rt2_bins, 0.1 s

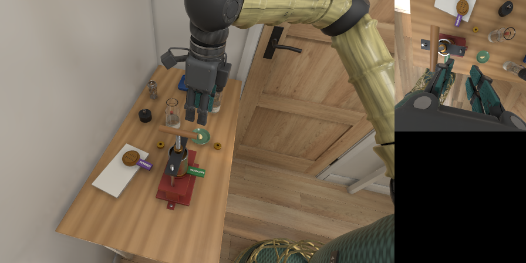R 639 -72 293, 0 1 -100, 21 -98 -1, 38. Camera 489 228 628, 28 -56 -78, -85 -52 7

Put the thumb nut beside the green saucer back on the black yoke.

0 125 116 111 128 129 122 169
